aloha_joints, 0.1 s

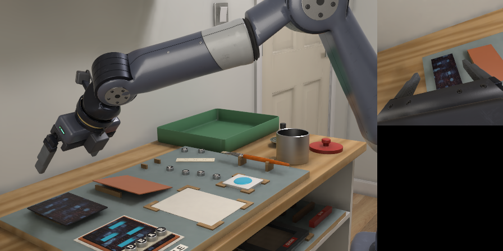R joints -15 40 64 -39 48 62, 709 62 147, 61 -33 -72, -47 -88 0, 110. Torso joints 367. Camera 297 832 414, 21 -95 -25, -98 -21 -4
[-0.256, 0.700, 1.115, -0.680, 0.844, 1.083, 1.00, 0.367]

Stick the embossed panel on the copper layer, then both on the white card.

[-0.256, 0.696, 1.104, -0.672, 0.855, 1.070, 1.00, 0.342]
